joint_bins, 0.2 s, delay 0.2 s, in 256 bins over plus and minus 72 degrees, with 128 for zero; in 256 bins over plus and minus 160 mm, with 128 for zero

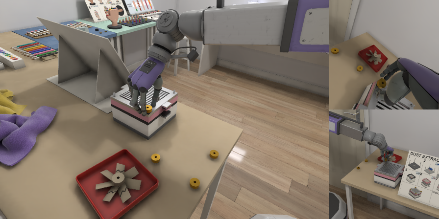R joints -1 80 145 37 -76 -89, 669 125 881, 1 -1 -100, 15 99 -1, 32, tips 15 24 122, 24 71 123, 7 71 123, -8 31 78, -18 32 70. Torso joints 695. Base. Camera 391 517 1216, 40 -71 -58, -85 -52 5

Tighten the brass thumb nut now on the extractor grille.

124 129 155 118 108 99 87 128 128 128 128 128 128 128 128 128 128 128 128 128 128 128 128 128 128 128
